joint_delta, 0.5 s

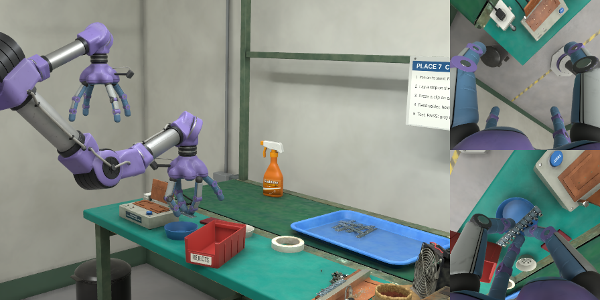R joints 34 15 69 60 -129 64, 663 -403 83, 1 0 -100, 92 -39 1, 162, tips 0 -41 178, 12 -1 179, 0 140 161, -13 -2 180. L joints 73 -22 39 54 -149 147, 737 -9 358, 0 0 -100, -39 -92 0, 195, tips 0 110 179, 110 0 179, 0 -110 179, -110 0 179. Camera -902 -1278 616, 89 42 -19, 43 -90 1

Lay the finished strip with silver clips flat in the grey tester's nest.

R503501502509488508485t500504498i500497500m500501500r500497500 L500500500499500500500
